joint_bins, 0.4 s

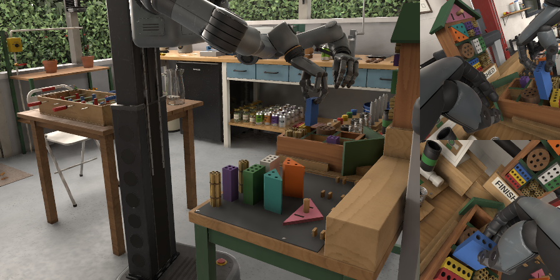R joints 60 28 -83 107 26 -95 105, 510 35 186, 0 -7 -100, 98 -22 1, 16, tips 17 30 124, 25 63 125, 6 62 125, -13 42 62. L joints 18 33 0 89 93 -78 -44, 570 204 210, -7 -53 -85, -52 74 -42, 10, tips 17 -34 123, 25 -60 124, 6 -60 125, -14 -60 121. Torso joints 785. Base. Camera 702 -1224 441, -38 88 -29, 92 39 -3

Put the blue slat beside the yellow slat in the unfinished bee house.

124 126 124 124 123 132 130 3 128 128 128 128 128 128 128 128 128 128 128 128 128 128 128 128 128 128 127 25 128 128 128 128 128 128 128 128 128 128 128 128 128 128 128 128
